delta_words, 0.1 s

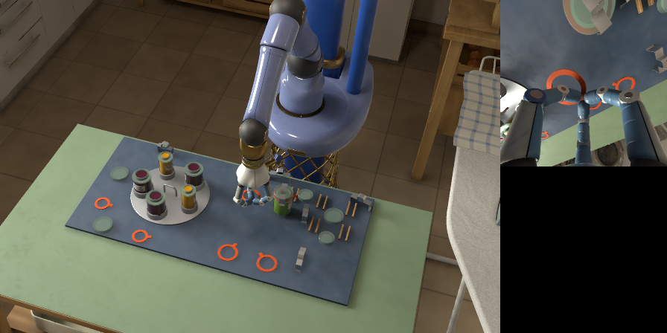R 47 1422 1248, 1 100 -8, 14 -8 -99, 6, tips 0 -12 134, 8 5 133, -9 5 133. Base. Camera 1537, 2 72 70, 100 -3 0

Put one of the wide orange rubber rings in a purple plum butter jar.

R left 43 up 6 away 32 cw 1 close 6t500506496i499496499m501496499 B500500500
